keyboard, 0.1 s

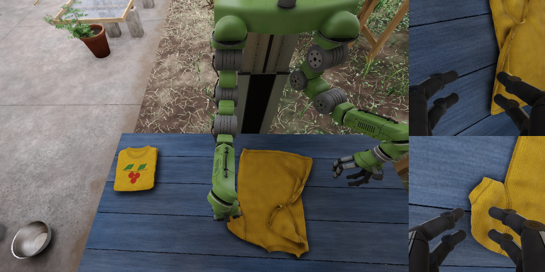R 43 892 198, 10 99 2, 98 -10 15, 33, tips 18 -24 147, 18 24 147, -18 24 147, -18 -24 147. L 521 822 322, -40 91 -13, -87 -34 36, 53, tips 19 35 146, 18 -34 147, -18 -35 147, -18 34 147. Base. Camera 1750, -5 83 55, 100 6 0

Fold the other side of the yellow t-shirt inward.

R> f3
